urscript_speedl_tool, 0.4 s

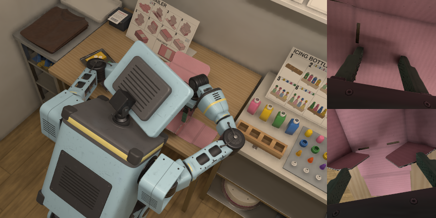R 226 1341 944, -7 99 -10, 54 12 83, 110. L 59 1430 1036, 0 100 1, 82 0 -58, 59. Base. Camera 1445, 6 81 58, 100 -7 0

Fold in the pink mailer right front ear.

speedl(in_tool([-0.001, -0.061, 0.016, 0.01, 0.00, 0.00]), a=5) # right
rq_move(5) # right
speedl(in_tool([0.000, 0.000, 0.000, 0.00, 0.00, 0.00]), a=5) # left
rq_move(115) # left
set_base([0.000, 0.000, 0.000])
